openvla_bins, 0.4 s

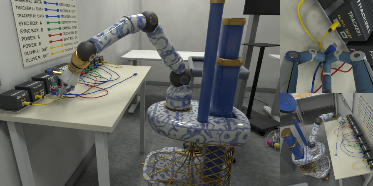R -366 1 902, -62 67 41, -12 -60 79, 1, tips 0 -10 133, 5 3 130, -8 6 133. Base. Camera 1156, 1 -94 -35

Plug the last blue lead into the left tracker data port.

116 129 132 125 132 127 0 128 128 128 128 128 128 129 128 128 128 128 128
